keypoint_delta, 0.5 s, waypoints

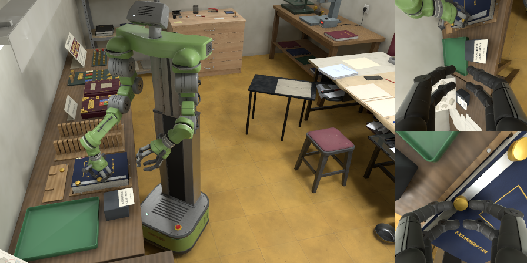R -510 1161 1203, 3 100 5, -85 0 53, 26, tips 18 -21 131, 18 21 131, -18 10 126, -18 -11 126. L -252 930 1050, -73 67 -13, 66 75 12, 20, tips 18 18 147, 18 -18 146, -18 -18 146, -18 18 147. Base. Camera 1208, -1 58 81, 100 1 0

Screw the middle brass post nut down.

R488500501494500547481501454t500497499i500502500m500513505r500487504 L500500500497497500503503501t500500500i500501501m500501501r500500500 B500500500
